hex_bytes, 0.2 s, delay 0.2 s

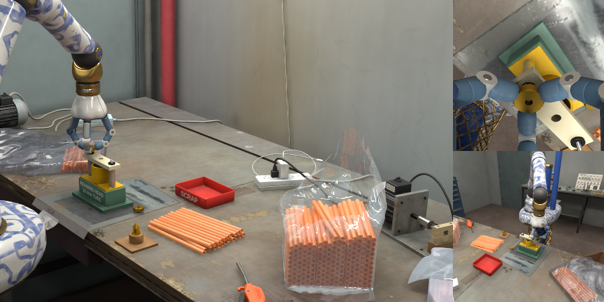R -331 597 1758, 0 100 -1, 89 -1 -46, 20, tips 0 -18 132, 15 9 132, -16 7 132. Base. Camera 718, 1 32 95, 100 -2 0

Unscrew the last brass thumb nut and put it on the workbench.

8008008007FC80125BF67800800800800800800800800800800800800
